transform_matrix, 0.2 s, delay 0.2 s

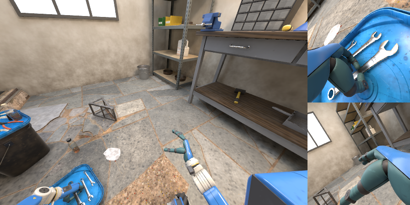R 468 -170 375, 67 73 -14, 74 -62 26, 96, tips 15 -12 123, 21 106 124, 4 106 125. L 424 447 0, -7 8 -99, -67 74 10, 5, tips 18 -30 106, 19 -58 108, 6 -44 68. Base. Head -10 35. Camera 137 -16 884, 81 -14 -57, -18 -98 0
right matrix: -0.105 0.736 0.669 0.468 0.281 -0.624 0.730 -0.170 0.954 0.264 -0.141 0.375; gripper: 0.096; thumb: 0.015 -0.012 0.123; index: 0.021 0.106 0.124; middle: 0.004 0.106 0.125
left matrix: -0.742 -0.667 -0.066 0.424 -0.670 0.738 0.078 0.447 -0.003 0.102 -0.995 0.000; gripper: 0.005; thumb: 0.018 -0.030 0.106; index: 0.019 -0.058 0.108; middle: 0.006 -0.044 0.068
base: 0.000 0.000 0.000
head: -0.176 0.610

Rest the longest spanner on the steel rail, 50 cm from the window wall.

right matrix: -0.104 0.736 0.669 0.468 0.282 -0.623 0.729 -0.169 0.954 0.264 -0.143 0.375
left matrix: -0.743 -0.666 -0.069 0.423 -0.669 0.739 0.076 0.443 0.001 0.102 -0.995 0.014; gripper: 0.000; thumb: 0.018 -0.032 0.105; index: 0.020 -0.053 0.106; middle: 0.006 -0.044 0.065
head: -0.176 0.612
